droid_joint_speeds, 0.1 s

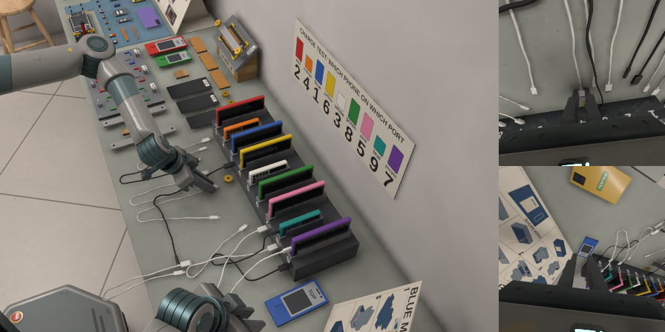R joints 97 81 -99 117 -103 58 -155, 593 -452 210, 51 14 -85, -26 96 0, 25. L joints 78 23 -105 103 -141 72 -87, 674 57 17, 54 -2 -84, 3 100 0, 15. Torso joints 742. Base. Camera 435 -801 1122, 26 60 -75, 92 -40 0

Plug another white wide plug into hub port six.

[0.00, -0.01, 0.00, 0.00, 0.00, 0.00, 0.00, 0.81, 0.06, 0.01, 0.03, 0.05, 0.06, 0.04, -0.01, 1.00, 0.000, 0.000, 0.000, 0.00]
